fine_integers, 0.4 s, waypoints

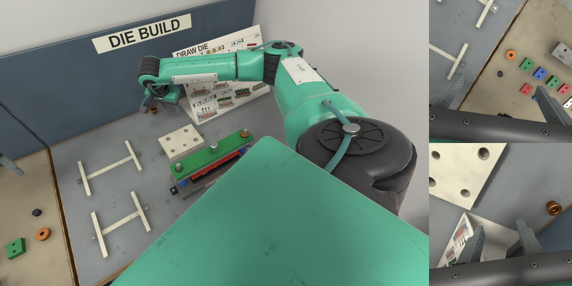R 641 -379 115, 13 -28 -95, 88 47 -1, 50. L 600 141 253, 0 0 -100, -15 99 0, 110. Base. Head -47 53. Camera 107 -55 686, 41 -44 -80, -73 -69 0
64128,-37907,11452,14795,24589,-2473,4981,59989,14087,25328,2405,-31320,-54,11000,0,0,0,-8158,9212

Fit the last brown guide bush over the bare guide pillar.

77731,-37292,6322,10798,26714,-1516,4981,59975,14113,25337,2408,-31318,-48,11000,-9,-1,1,-8131,9199
